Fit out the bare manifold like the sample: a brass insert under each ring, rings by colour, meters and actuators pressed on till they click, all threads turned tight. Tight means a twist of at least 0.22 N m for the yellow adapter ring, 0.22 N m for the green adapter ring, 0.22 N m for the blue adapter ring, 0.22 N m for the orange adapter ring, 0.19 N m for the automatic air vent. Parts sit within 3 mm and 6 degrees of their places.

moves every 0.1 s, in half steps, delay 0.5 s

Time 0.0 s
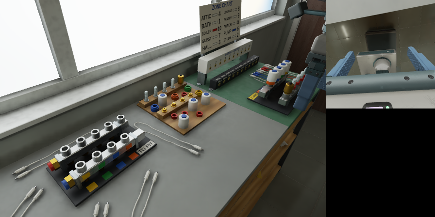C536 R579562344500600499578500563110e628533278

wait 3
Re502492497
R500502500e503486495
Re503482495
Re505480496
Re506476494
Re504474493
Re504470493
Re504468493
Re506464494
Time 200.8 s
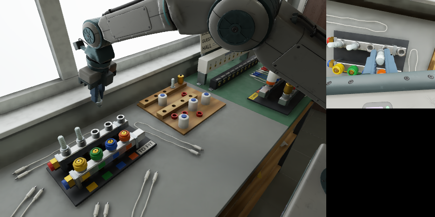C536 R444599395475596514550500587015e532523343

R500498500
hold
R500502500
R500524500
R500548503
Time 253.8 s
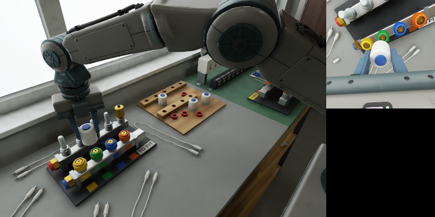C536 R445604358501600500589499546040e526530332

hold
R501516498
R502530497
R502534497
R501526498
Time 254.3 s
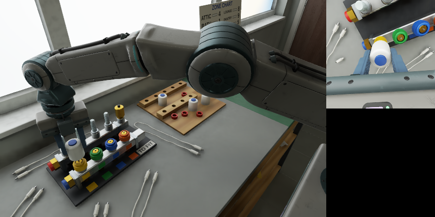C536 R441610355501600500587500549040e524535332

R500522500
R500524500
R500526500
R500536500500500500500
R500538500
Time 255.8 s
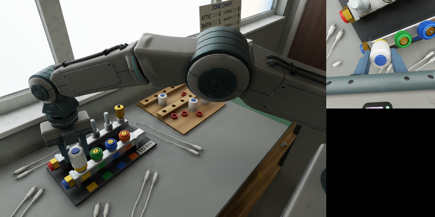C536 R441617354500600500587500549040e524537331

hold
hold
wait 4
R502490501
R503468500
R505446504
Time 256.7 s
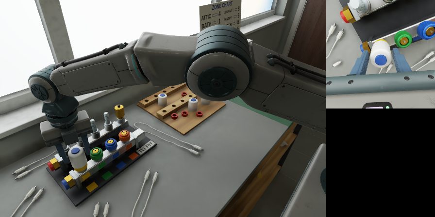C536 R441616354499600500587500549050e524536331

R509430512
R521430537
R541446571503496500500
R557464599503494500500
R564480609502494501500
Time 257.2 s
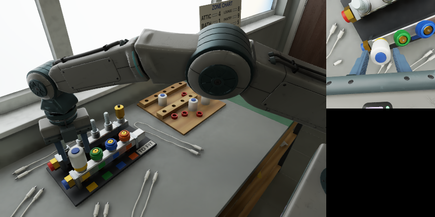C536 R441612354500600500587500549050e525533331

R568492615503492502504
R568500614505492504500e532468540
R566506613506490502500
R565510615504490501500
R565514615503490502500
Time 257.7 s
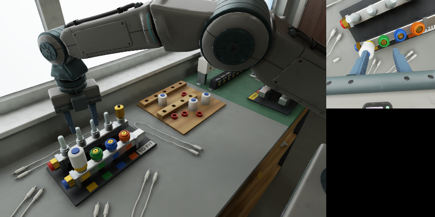C536 R449598368500600501586500551050e530524337

R566518613505490504500
R564522612505490504500
R565524612505490504500
R563530614505490504500
R564534609505490504500
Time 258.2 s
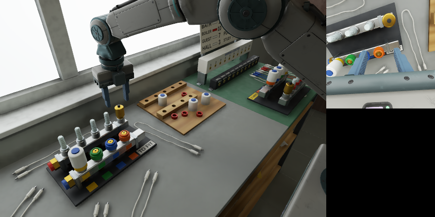C536 R468599402497600505581500559054e541516352

R563542608505492504500
R561548607503492502500
R556556600503492502500
R550568588503494502500
R538568565503496502500
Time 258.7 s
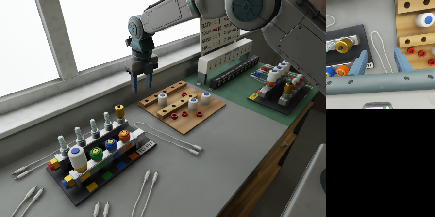C536 R486606432493599508575500566054e549519369

R520558539
R508538516502498501500
hold
R500504500
hold
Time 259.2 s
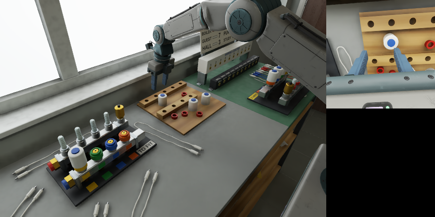C536 R500619456490599510570500571054e554530383

hold
R498520496
R497542495
R495548496
R497538500
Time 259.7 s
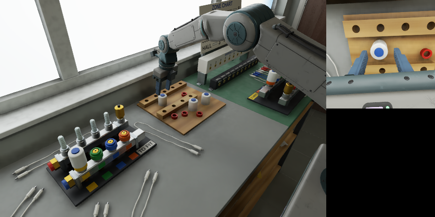C536 R502628461489599510569500572054e555537387

R500520500
hold
hold
hold
R500498500500500500460
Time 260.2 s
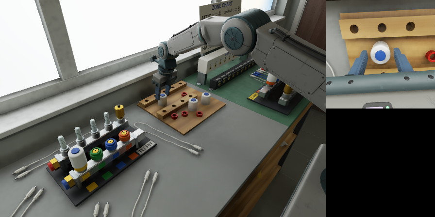C536 R502636461489599510569500572054e554541388

R500500500500500500460
R500500500500500500460
R500500500500500500490
R501488498500500500490
R498470496500500500490
R493442487500496500500
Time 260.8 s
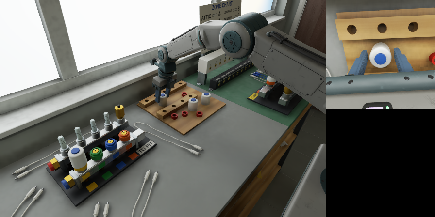C536 R502637461489599510569500572040e554542388

R484418469501490498500
R472404448501484498500
R463406430500480500500
R454418416498476499500
R450428405498474499500
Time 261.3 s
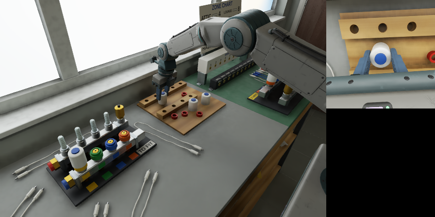C536 R501631459489599510569500573039e554538387

R447438399500472500500e489444440
R445446398500470500500
R443456394500470500500
R442462393498468499500
R441466390500468500500
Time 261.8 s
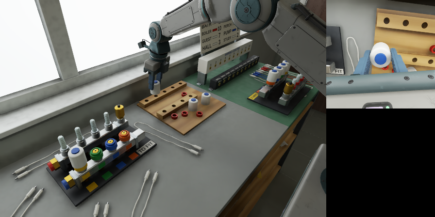C536 R491608440488599508553500585039e553519374

R441472390500470500500
R440478389500470500500
R438484388499470502500
R438492388499472502500
R441498387500474500500
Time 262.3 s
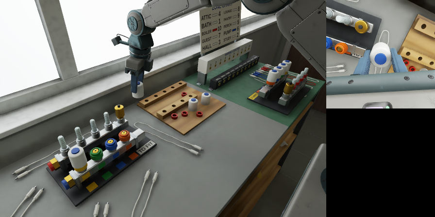C536 R477597415486599505530500595039e551510362

R441510390498476499500
R445524398500480500500
R457534423500484500500
R476538453499490502500
R489532481499494502500
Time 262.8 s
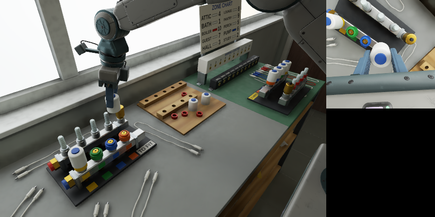C536 R459593382485599501501500600039e545508348

hold
hold
hold
hold
R500500500
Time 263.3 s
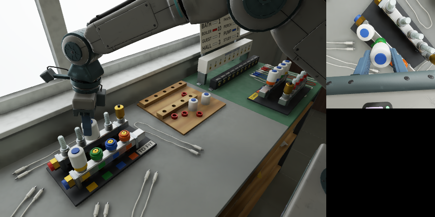C536 R450601364485599498488500599039e539513343

R500504500
R500522500
R500544500
R500556500
R499554502
R500540500
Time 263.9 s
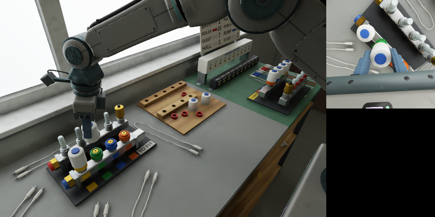C536 R450602364485599498488500599039e539514343

R500530500
R500524500
R500526500
R499530502
R497538500
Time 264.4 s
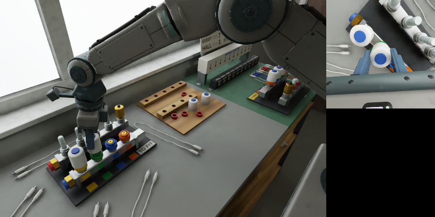C536 R450615364485599498488500599039e535519344

R496540499
hold
hold
R497522500
R499504502
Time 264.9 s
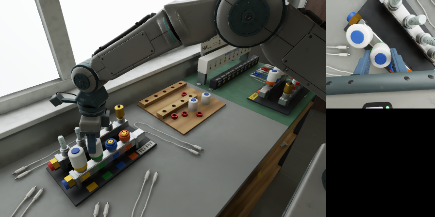C536 R450617364484599498488500599039e535520344

R500498500
R500494500
hold
hold
R498494499501500498510
hold
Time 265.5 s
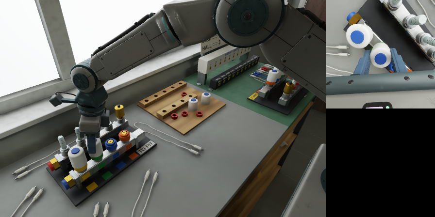C536 R450617364485599498488500599039e535519344

R500496500
hold
R502490501
R502470501
R508450506
R518438516500502500500
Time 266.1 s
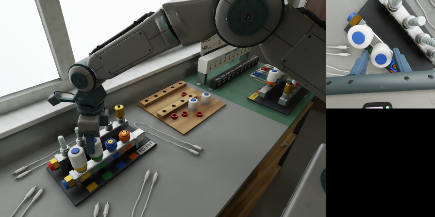C536 R449616364485599498487500599049e535519344

R537438537500506500500
R563452562500514497500
R584470581500520497504
R590484589500524497500e546460519
R592494590499526494500
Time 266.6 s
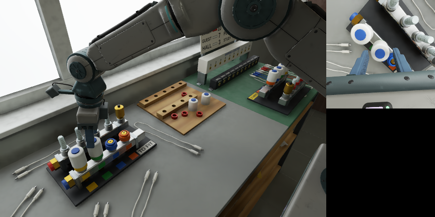C536 R451607366485599499488500599049e538514344

R592500590499528494500
R592506590499530494500
R593510589499532494500
R593514589499532494500
R590518589499532494500
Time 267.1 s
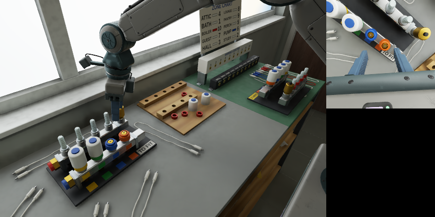C536 R472599386488599501506500600053e550503349

R590520589498534496500
R590524586497534495500
R591530587497532495500
R589534588498530496500
R587538587498530496500
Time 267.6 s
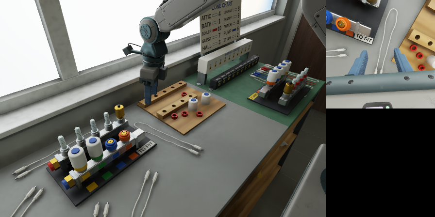C536 R497602410493600503535500594053e559500357

R585544583498528496500
R579554578498526496500
R571566569497522498500
R552566551498516499500
R529556528500512500500
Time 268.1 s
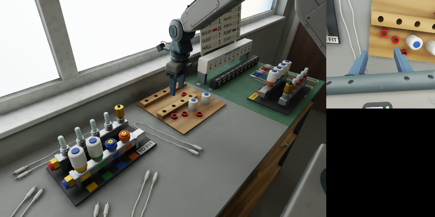C536 R521610434498600502561500579053e564505370

R511536509
R502516501501502498500
hold
R500500500
hold
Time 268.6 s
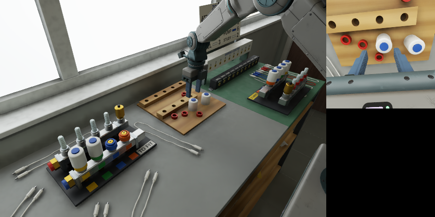C536 R536625449500600500574500567053e566514381

R502512501
R500532503
R499544502
R499544502
R500530500
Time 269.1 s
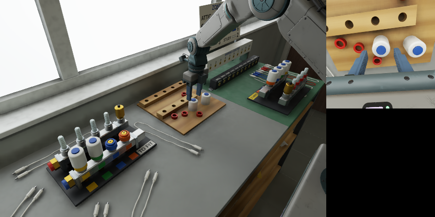C536 R537628449500600500575500566053e565517383

hold
hold
hold
hold
R500500500500500500460
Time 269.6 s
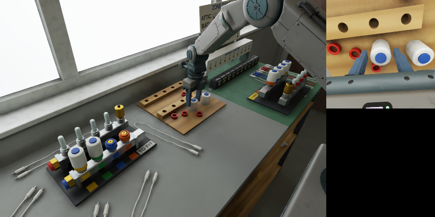C536 R537637450501600500575500566053e564523386

R500496500500500500460
R498480499500500500460
R495458493500498500500
R484430482500492500500
R469410468500486500500
R452404452500480500500e494444447
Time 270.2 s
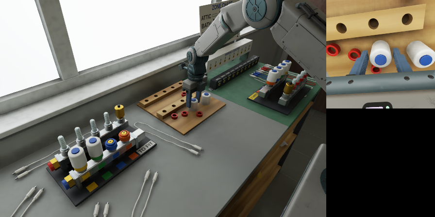C536 R537638450500600500575500566040e564523386

R439412439500476500500e489448440
R429424429500474500500
R424434425498472499500
R420442421498470499500
R416450419500468500500
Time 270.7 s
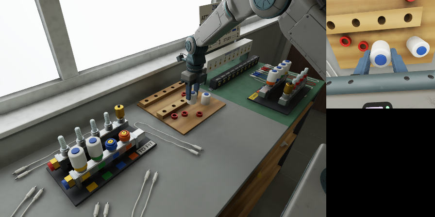C536 R532621445500600500570500571039e565511377

R415458417500468500500
R413464416500466500500
R412470415499466502500
R411474412499468502500
R411482412500468500500
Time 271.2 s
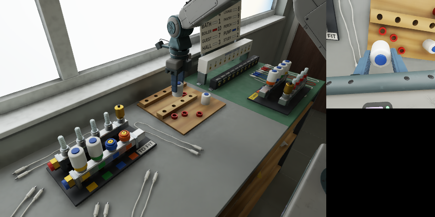C536 R512603425500600500549500587039e561502363

R411488412500470500500
R409496413500472500500
R410504414500474500500
R415518417500476500500
R425530428499480502500
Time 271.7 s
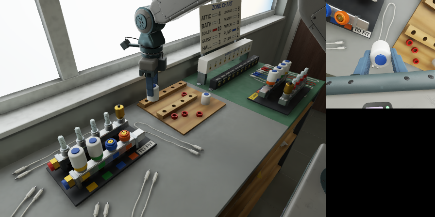C536 R489594402500600500521500598039e554502354

R450538450499486502500
R475536477500492500500
R491522493502496501500
hold
hold
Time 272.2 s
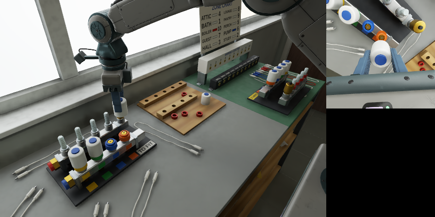C536 R465596379501600500496500600039e542512347

R502498501
hold
hold
R502522501
R502544501
